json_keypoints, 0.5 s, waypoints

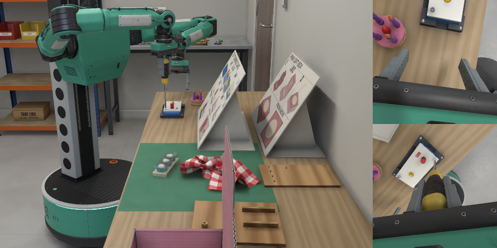R 571 -90 187, 0 -1 -100, -5 -100 1, 29. L 473 106 69, 28 -41 -87, -82 -58 0, 86. Base. Camera 1679 -1422 582, -57 75 -34, 80 60 -1
{"right": {"points": [570.8, -89.2, 307.0, 572.3, -65.6, 186.8, 569.7, -114.3, 187.2]}, "left": {"points": [439.3, 154.9, 172.8, 429.9, 75.5, 68.8, 516.5, 136.6, 68.4]}, "base": [0.0, 0.0, 0.000]}

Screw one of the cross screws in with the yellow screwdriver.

{"right": {"points": [571.3, -88.0, 307.4, 562.4, -82.7, 187.4, 579.8, -94.3, 187.5]}, "left": {"points": [439.1, 155.2, 172.5, 429.7, 75.7, 68.6, 516.4, 136.8, 68.1]}, "base": [-0.1, 0.2, 0.000]}
